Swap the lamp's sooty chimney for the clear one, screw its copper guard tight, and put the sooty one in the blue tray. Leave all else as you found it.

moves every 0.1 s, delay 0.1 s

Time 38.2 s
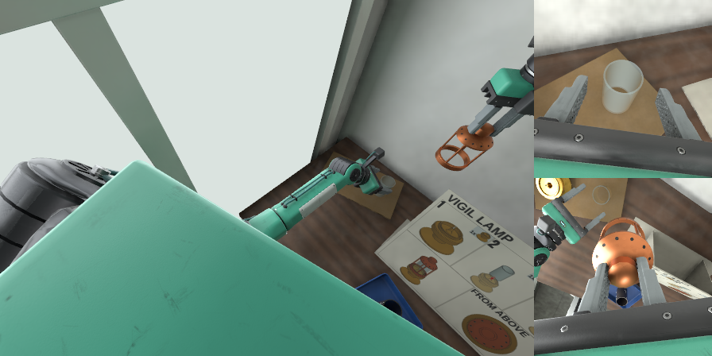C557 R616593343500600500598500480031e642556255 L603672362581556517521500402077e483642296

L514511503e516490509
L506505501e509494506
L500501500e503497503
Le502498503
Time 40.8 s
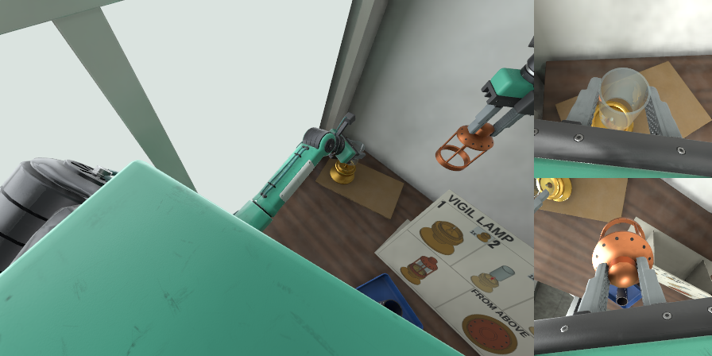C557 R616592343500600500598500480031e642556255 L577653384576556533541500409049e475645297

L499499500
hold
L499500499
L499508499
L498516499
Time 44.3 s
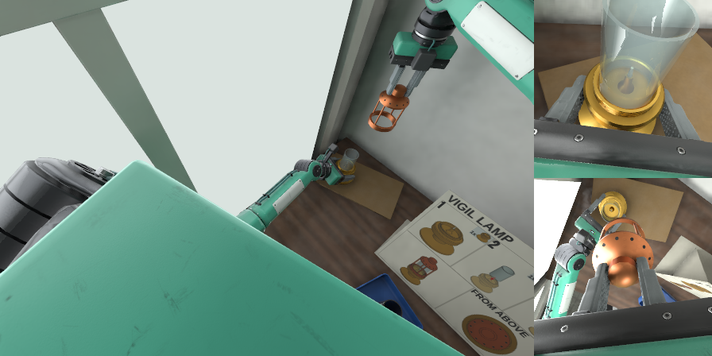C557 R579593378500600499598499482031e610552289 L578684384580549536541500409076e471646295

R487521510 L499498499500500500490
R496523502
R500524498
R501524498
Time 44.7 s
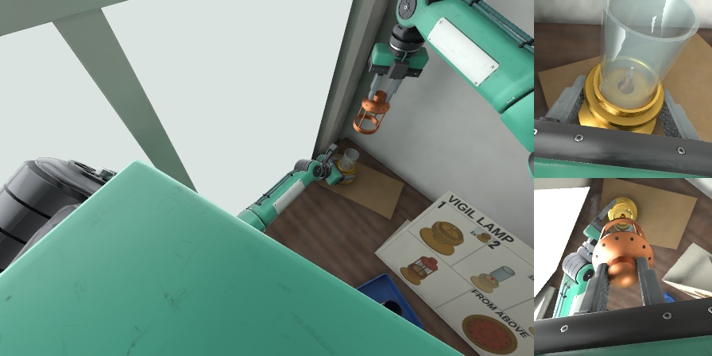C557 R574603382501600500598499482031e602556294 L578684384580549536541500409076e471647295

R500524498
R499524498
R499524498
R500523499
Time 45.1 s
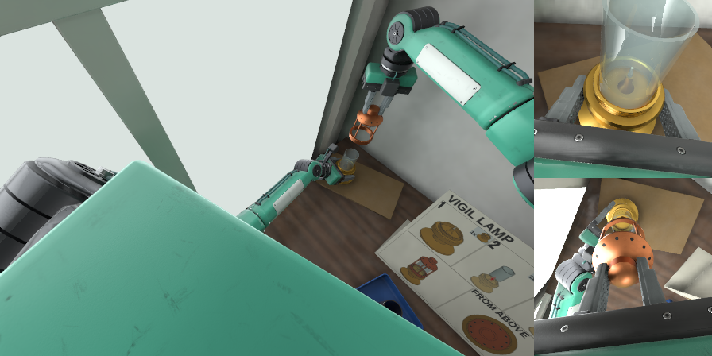C557 R574615382500600500598499482031e603562293 L578684384580549536541500409076e471647295

R500523498e496510501
R499523498e496510500
R499524498e494512501
R499524499
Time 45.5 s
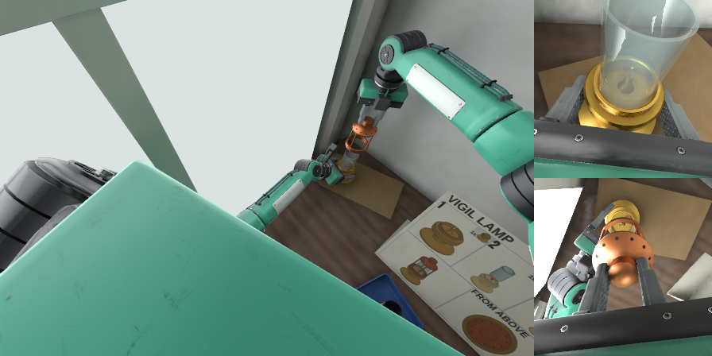C557 R574626382500600500598500482031e602567293 L578684384580549536541500409076e471647295

R500524499
R500526498
R500527498
R499529498
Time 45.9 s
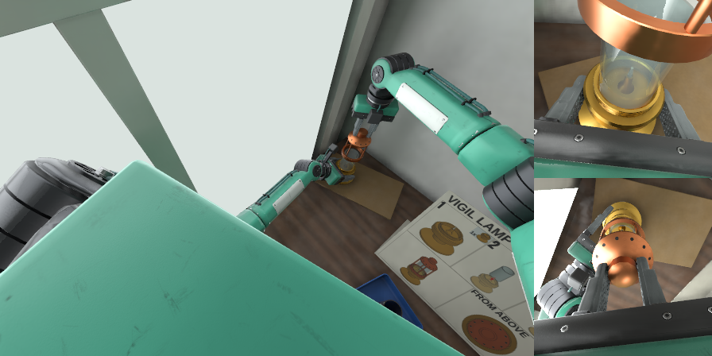C557 R574640382500600500598500482031e599575292 L578684384580549536541500409076e471647295

R499527499
R499523499
R500512498
R500503498
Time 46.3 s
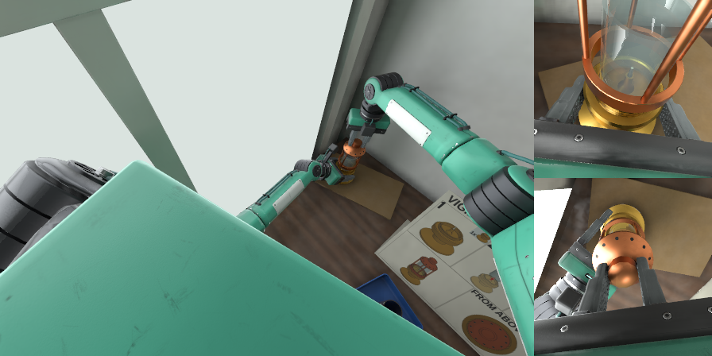C557 R574650382500600499598500482031e596580292 L578684384580549536541500409076e471647295

hold
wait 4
R500497497
hold
hold
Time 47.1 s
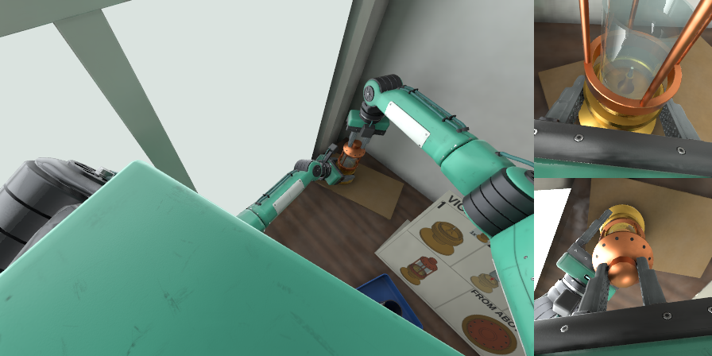C557 R574650382500600500598500482031e597580292 L578684384580549536541500409076e471647295

hold
R499501499
R499504500
R499506500
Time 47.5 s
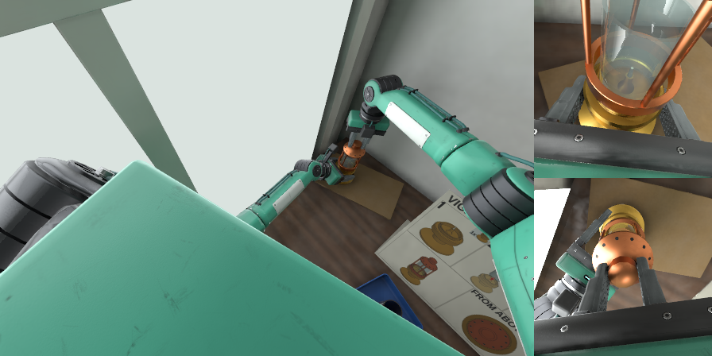C557 R574651382500600500598500482031e597580292 L578684384580549536541500409076e471647295

R499506499
R499505498
R499504498500501500500
R499504498500507500500
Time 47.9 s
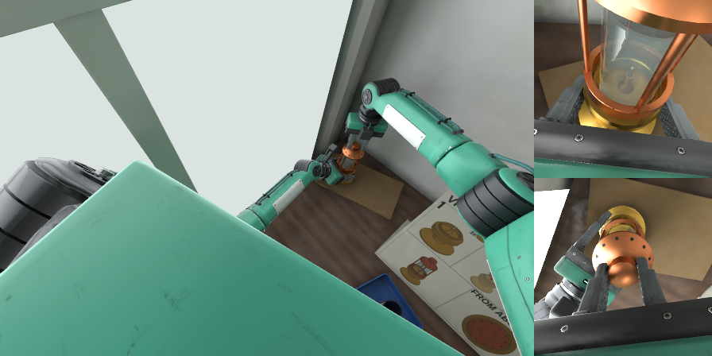C557 R574653382500600500598500482031e595582293 L578684384580549536541500409076e471647295

R499504498501515500500 L500498499
R499504498501524500500e498501501
R500500498500533500500
R500501498500543500500
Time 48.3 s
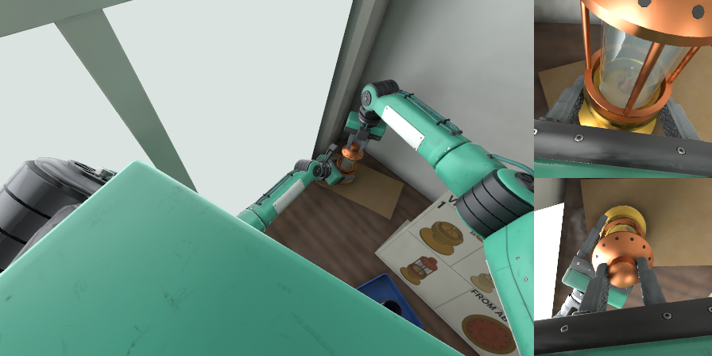C557 R574654382500600500589500455031e595582293 L578684384580549536541500409076e471647295

R500501498500551500500
R500501498501554500500
R500501499501554500500e496503501
R500501499501554501500
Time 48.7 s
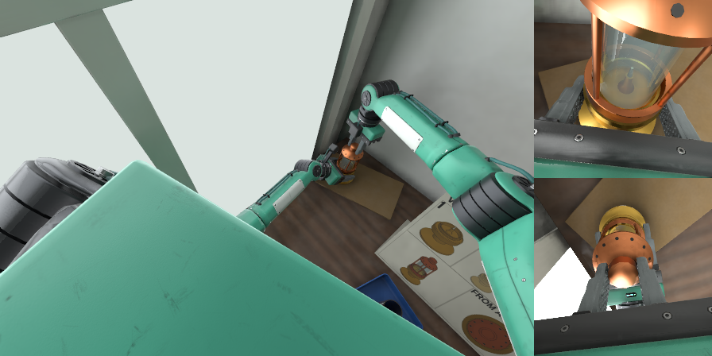C557 R574654382500600499533499406031e594584292 L578684384580549536541500409076e471647295

R500501499501555501500
R500501499501555500500
R499501499501555500500e497503501
R500501499501554500500
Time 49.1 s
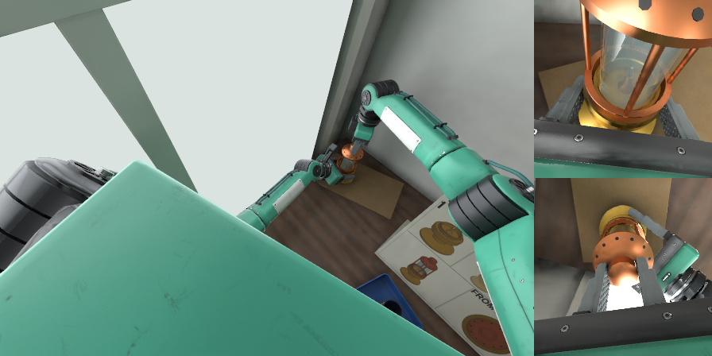C557 R574654382500600499453499412031e593585292 L578684384580549536541500409076e471646295

R500501499501554500500
R500501499501555500500
R500501499501555500500
R500501499501554500500e496503500
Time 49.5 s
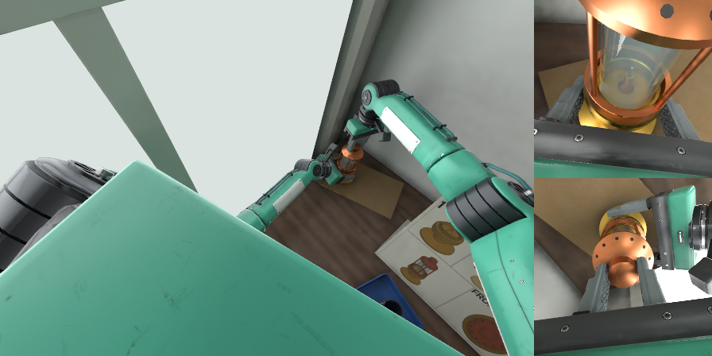C557 R574654382500600499403499476031e593587292 L578684384580549536541500409076e471647295

R500501499501554500500
R500501499501555500500
R500501499501551500510
R500501499501532500509
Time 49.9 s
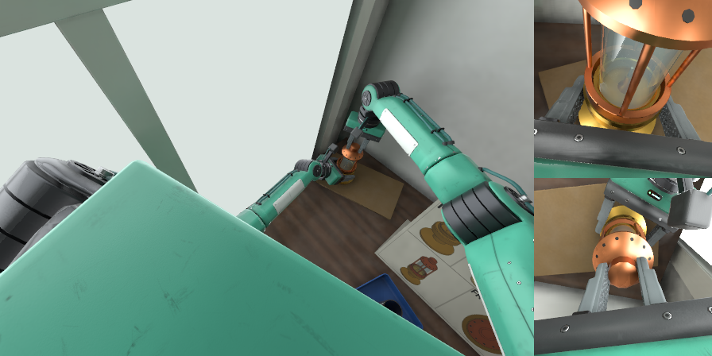C557 R574654382499600500416500554031e592589291 L578684384580549536541500409076e471646295

R500501499
hold
R500498498500496499500
R500498498500477499500e499493503
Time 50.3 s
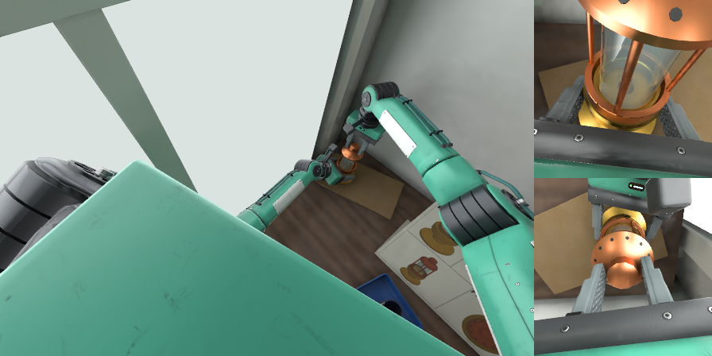C557 R574655382500600500427500568040e592591290 L578684384580549536541500409076e471647295

R499498499500457500500
R500498498500448500500
R500499498500446500500
R500498498500446500500
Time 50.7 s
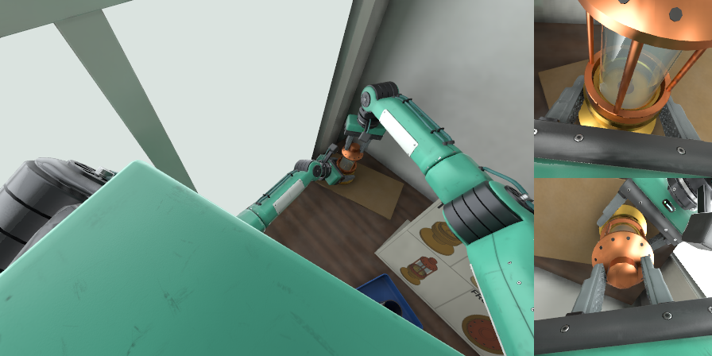C557 R574655382500600500401500510040e593589291 L578684384580549536541500409076e471647295

R500498499500446500500e499493504
R500498499500446500500
R500498498500446500500
R500499498500446500500
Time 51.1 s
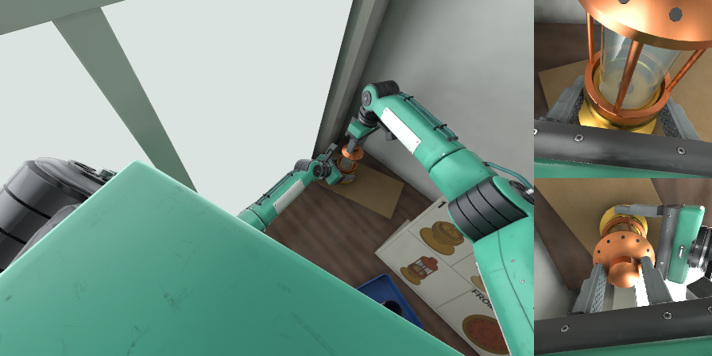C557 R574654382500600500433500426040e594586291 L578684384580549536541500409076e471647295

R500499498500446500500e497494503
R499498498500446500500
R500498498500446500500
R500499498500446500500
